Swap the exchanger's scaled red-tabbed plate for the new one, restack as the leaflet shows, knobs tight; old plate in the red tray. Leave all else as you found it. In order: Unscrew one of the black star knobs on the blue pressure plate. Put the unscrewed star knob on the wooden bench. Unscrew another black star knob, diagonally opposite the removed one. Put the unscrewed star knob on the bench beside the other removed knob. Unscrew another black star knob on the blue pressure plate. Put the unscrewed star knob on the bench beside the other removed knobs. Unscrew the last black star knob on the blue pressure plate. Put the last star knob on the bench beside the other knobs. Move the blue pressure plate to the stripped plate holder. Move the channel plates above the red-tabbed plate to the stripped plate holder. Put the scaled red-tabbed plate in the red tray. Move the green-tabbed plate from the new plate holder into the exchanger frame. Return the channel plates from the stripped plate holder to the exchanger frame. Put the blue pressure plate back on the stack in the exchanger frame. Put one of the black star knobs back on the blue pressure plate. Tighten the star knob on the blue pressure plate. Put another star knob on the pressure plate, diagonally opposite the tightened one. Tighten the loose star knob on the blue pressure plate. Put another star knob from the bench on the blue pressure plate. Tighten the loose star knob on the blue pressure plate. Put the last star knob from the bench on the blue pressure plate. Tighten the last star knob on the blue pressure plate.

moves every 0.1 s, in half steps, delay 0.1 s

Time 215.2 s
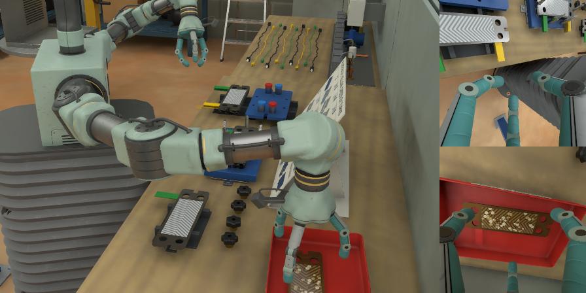C527 R540650440500600500532500595133t500426646i564537647m435537647e470602446 L481630661511585448517447417045t500543646i522488647m479490646e417612717

R444490551500360500500
R444492551500360500500
R446492553500360500500
R446492553502360501500e466500482
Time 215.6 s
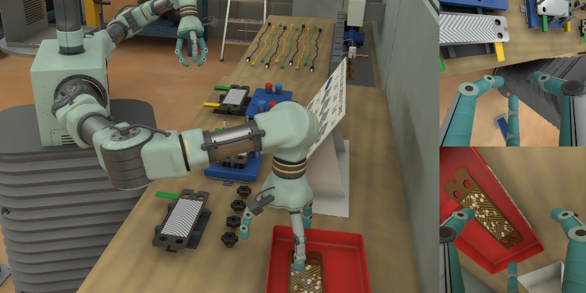C527 R531649448501600500455501589133t500426646i564537647m435537647e462604441 L480630661511585448517447417045t500543646i522488647m479490646e417612717

R446490553501360503500e467498485
R444490551501360503500
R444492551500360500500
R444492551500360500500
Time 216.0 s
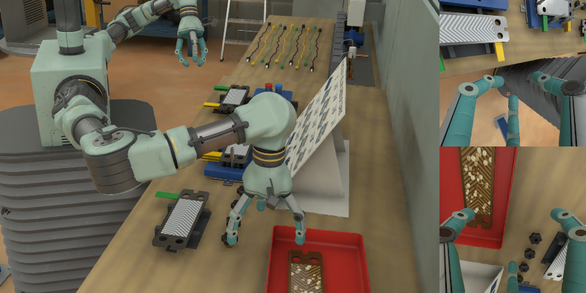C527 R523648457500600500405500530133t500426646i564537647m435537647e456604438 L480630661511585448517447417045t500543646i522488647m479490646e417612717

R445492550500358500500
R445492550502358501500
R447492551502358501500
R447492551502362501500
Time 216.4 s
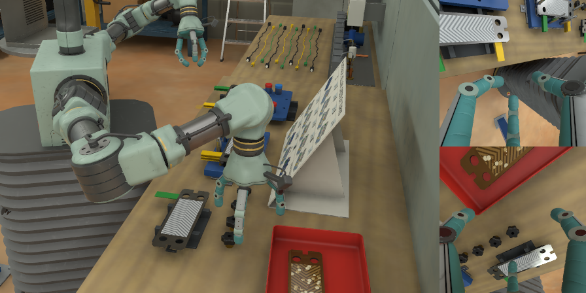C527 R514647465500600500412500453133t500426646i564537647m435537647e452607436 L480630661511585448517447417045t500543646i522488647m479490646e417612717

R449490548500368500500
R452492543500382500500
R467494528500416500500
R482496517
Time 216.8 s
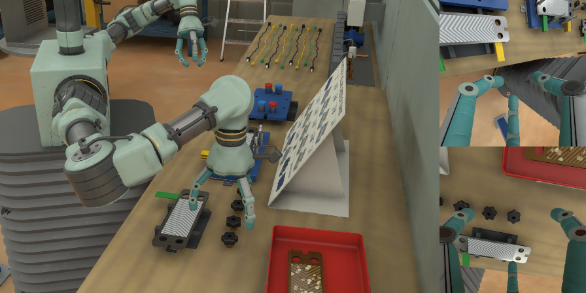C527 R507646472501600500462500408133t500426646i564537647m435537647e450608435 L480630661511585448517447417045t500543646i522488647m479490646e417612717

hold
hold
hold
hold
hold
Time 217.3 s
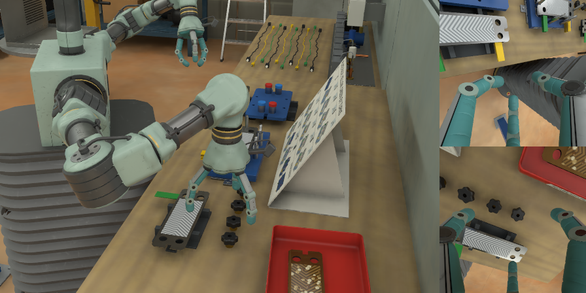C527 R506646473500600500468500405133t500426646i564537647m435537647e450608435 L480630661511585448517447417045t500543646i522488647m479490646e417612717

R497496498
hold
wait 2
B500501499
B502507493
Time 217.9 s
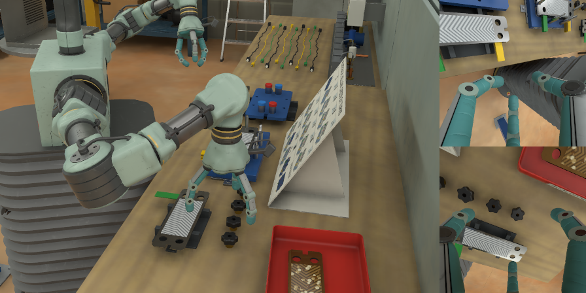C527 R506646473500600500468500405133t500426646i564537647m435537647e450608435 L481630661511585448517447417045t500543646i522488647m479490646e417612717

B505518481
B509532466
B513544452
B516554442
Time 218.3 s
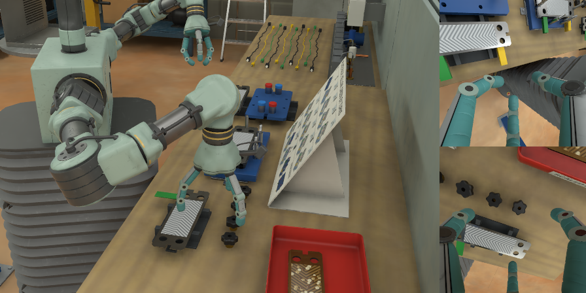C527 R498646475500600500460500408133t500426646i564537647m435537647e440608443 L488630664506585448510448415045t500543646i522488647m479490646e430612727

B519561435
B520565431
B520565430
B519561433
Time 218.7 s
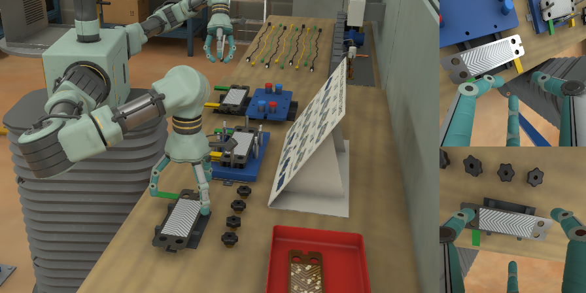C527 R482646485500600500444500417133t500426646i564537647m435537647e418608464 L508630673496585447494447415045t500543646i522488647m479490646e462612744

B517555440
B514547450
B510536462
B506522476
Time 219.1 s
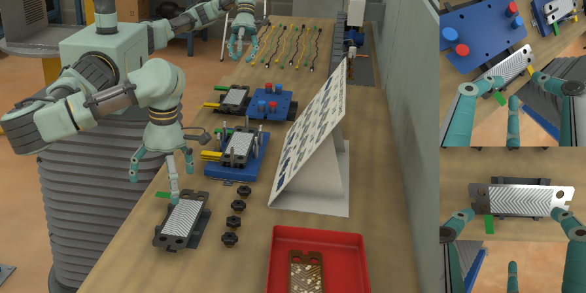C527 R471646495500600499433500426133t500426646i564537647m435537647e405608482 L524631677489585448482447417045t500543646i522488647m479490646e488612753

B503509490
hold
hold
hold
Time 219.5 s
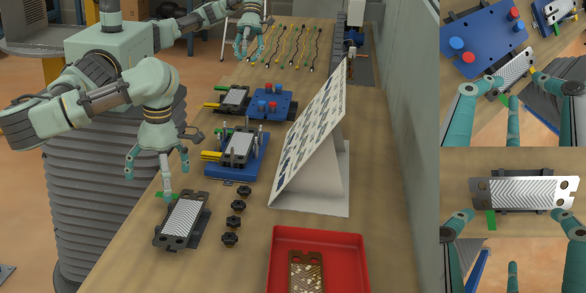C527 R469646494500600500431500428133t500426646i564537647m435537647e403608484 L525630676488585449480448417045t500543646i522488647m479490646e492612754

hold
hold
hold
hold
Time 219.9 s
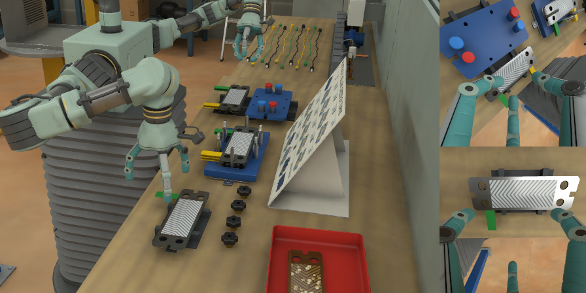C527 R470646495500600500431500427133t500426646i564537647m435537647e403608484 L525630677488585449481447417045t500543646i522488647m479490646e492612754

hold
R518498491
R538498482500498500500
R563500470
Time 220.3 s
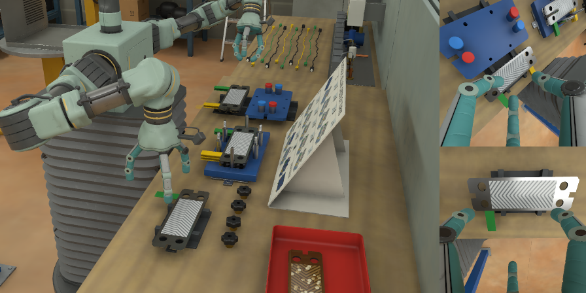C527 R471646494500600500431500427133t500426646i564537647m435537647e404608484 L525630676488585449481447417045t500543646i522488647m479490646e492612754

R574500465
R568500466500498500500
R553498475
R530498484
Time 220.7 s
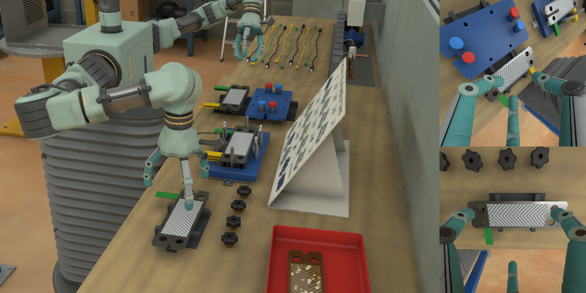C527 R483647488499600500432500426133t500426646i564537647m435537647e415601485 L526630676488585449481447417045t500543646i522488647m479490646e492612754

hold
hold
hold
hold
Rm509495500
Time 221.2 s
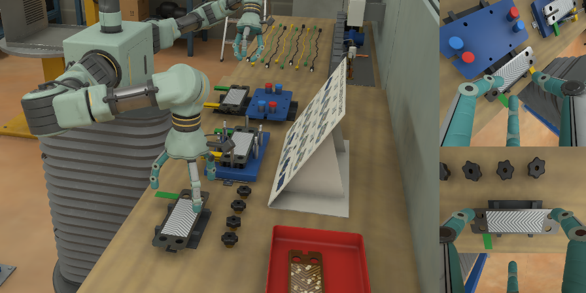C527 R485647487500600500432500426133t500426646i564537647m435537647e416600485 L525630676488585449481447417045t500543646i522488647m479490646e491612754

Rm511494501
Rm511494500
Rm508496500
hold
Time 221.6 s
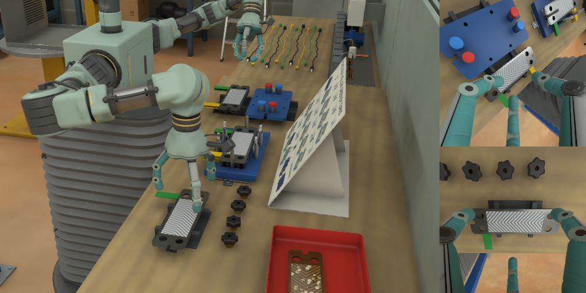C527 R485647487500600500432500426123t500426646i564537647m447531647e416600485 L525630676488585449481447417045t500543646i522488647m479490646e492612754

hold
Rm501499500
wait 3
R497520498
R496544495499500497500
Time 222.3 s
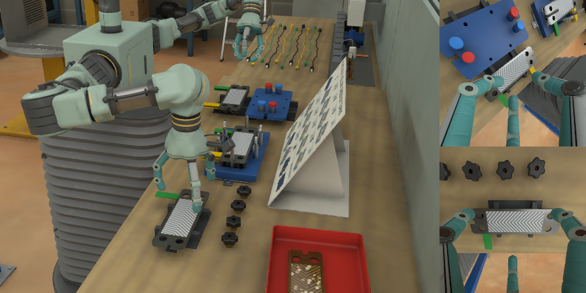C527 R485647487500600500432500426122t500426646i564537647m450529647e416601485 L525630676488585449481447417045t500543646i522488647m479490646e492612754

R497564493
R498566496
R497556498
R497546501
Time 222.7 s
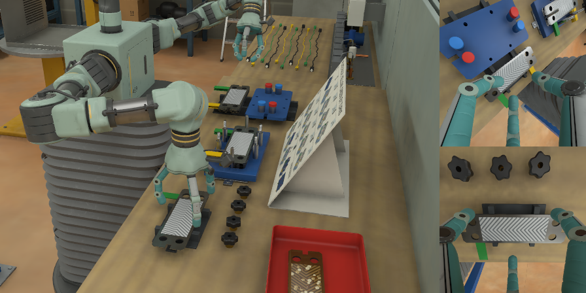C527 R485658486501600500432500426122t500426646i564537647m450529647e414605484 L525630676488585449481447417045t500543646i522488647m479490646e492612754

R497538501
R499532502
R499522502
hold
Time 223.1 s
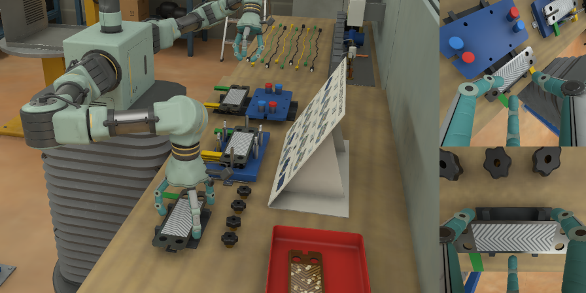C527 R485664486501600500432500426122t500426646i564537647m450529647e414607484 L525630676488585449481447417045t500543646i522488647m479490646e492612754

hold
R497498501500500500500
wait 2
R494496501
R490496501499500502500
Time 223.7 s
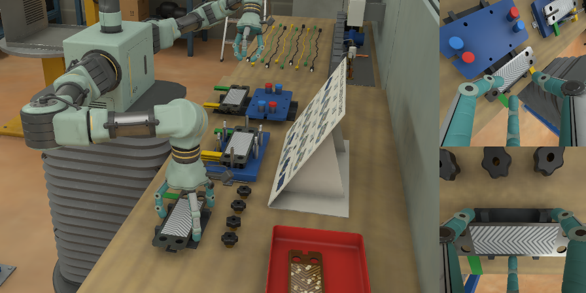C527 R485664486501600500432500426122t500426646i564537647m450529647e414607484 L525630676488585449481447417045t500543646i522488647m479490646e492612754

R487496501
R486496503
hold
hold
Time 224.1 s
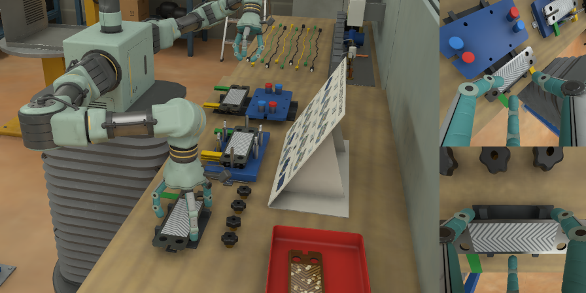C527 R483664486500600500432500426122t500426646i564537647m450529647e413608484 L525630676488585449481447417045t500543646i522488647m479490646e492612754

hold
R497498501
hold
hold
Rm516491500
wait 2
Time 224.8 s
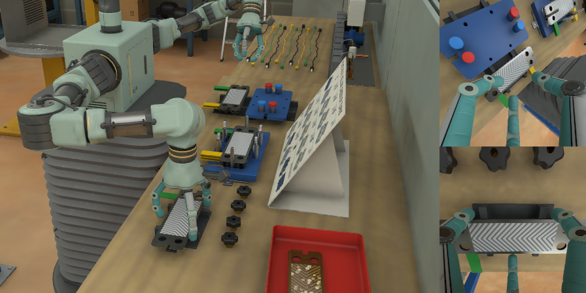C527 R483664486500600500432500426114t500426646i564537647m460523647e413608484 L525630676488585449481447417045t500543646i522488647m479490646e492612754

Rm508495499
Ri499502500m512493498
Rt500497501i499503501m516490497
Rt500499502i497504501m519489496
Ri495505501m521487494
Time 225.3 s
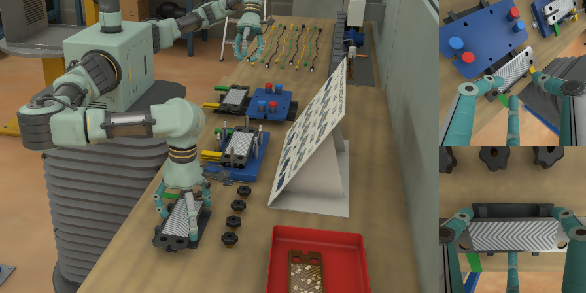C527 R483664486500600500432500426115t500423647i567536646m463521647e413608484 L525630676488585449481447417045t500543646i522488647m479490646e492612754

Rt500498501i492506501m521487493
Rt500496499i490507500m522487493
hold
hold
